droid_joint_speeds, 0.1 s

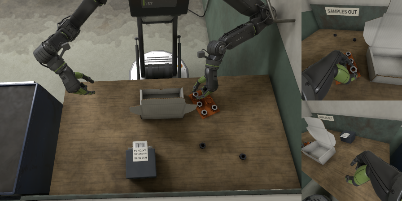R joints 23 48 6 100 83 -86 16, 468 -311 972, -13 58 -80, 98 18 -2, 22, tips 15 21 125, 15 72 125, 6 43 74, -10 40 66, -22 39 60. L joints 41 59 -59 125 26 -58 104, 482 162 883, 23 -55 -80, -92 -39 0, 11, tips 15 -28 124, 16 -64 125, 7 -45 64, -10 -42 57, -22 -41 52. Torso joints 396. Base. Camera 888 -31 1774, -39 -3 -92, 2 100 -4

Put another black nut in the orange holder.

[0.00, 0.00, 0.00, 0.00, 0.00, 0.00, 0.00, 0.77, 0.000, 0.000, 0.000, 0.000, 0.000, 0.000, 0.000, 0.000, 0.000, 0.000, 0.000, 0.000, 0.000, 0.000, 0.000, -0.01, -0.04, -0.01, -0.03, -0.03, 0.01, 0.00, 1.00, 0.000, 0.000, 0.000, 0.000, 0.000, 0.000, 0.000, 0.000, 0.000, 0.000, 0.000, 0.000, 0.000, 0.000, 0.000, 0.000, 0.000, 0.000, 0.00]
